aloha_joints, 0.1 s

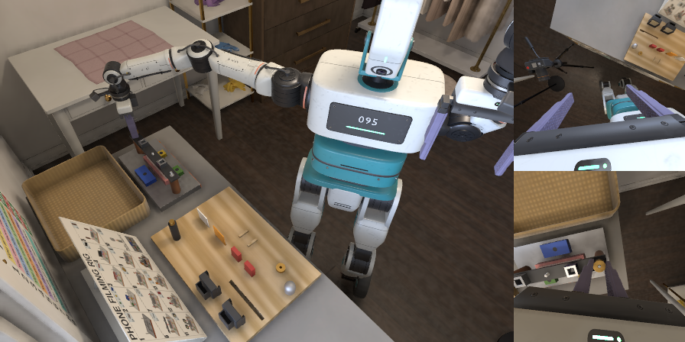R joints 82 107 -100 44 -76 80 168, 89 -819 129, 0 0 -100, -79 -62 0, 27. L joints 162 33 -117 90 147 -109 52, 325 183 536, 0 0 -100, 0 -100 0, 128. Torso joints 385. Base. Camera 915 -40 1052, -63 -22 -75, -32 95 -1
[2.822, 0.578, -2.045, 1.568, 2.566, -1.895, 0.904, 1.00, 1.434, 1.870, -1.739, 0.773, -1.323, 1.390, 2.926, 0.21, 0.385, 0.000, 0.000, 0.000]

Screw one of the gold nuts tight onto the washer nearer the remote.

[2.822, 0.578, -2.045, 1.569, 2.566, -1.895, 0.904, 1.00, 1.433, 1.874, -1.739, 0.777, -1.324, 1.389, 2.925, 0.33, 0.385, 0.000, 0.000, 0.000]
